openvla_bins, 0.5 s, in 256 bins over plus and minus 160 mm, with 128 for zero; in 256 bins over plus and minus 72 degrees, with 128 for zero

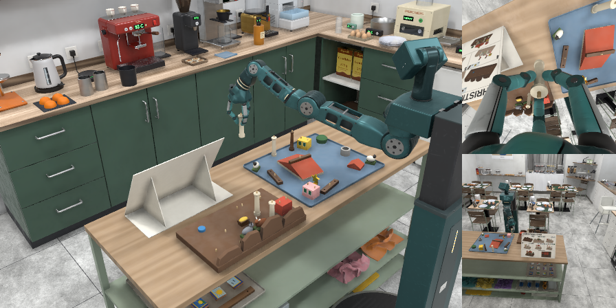R 43 -140 1917, 5 87 49, 99 4 -16, 14, tips 0 -15 152, 13 8 152, -14 8 152. Base. Camera 1111, -4 -87 -49

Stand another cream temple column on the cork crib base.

90 165 51 127 107 116 0 128 128 128 128 128 128 128 128 128 128 128 128
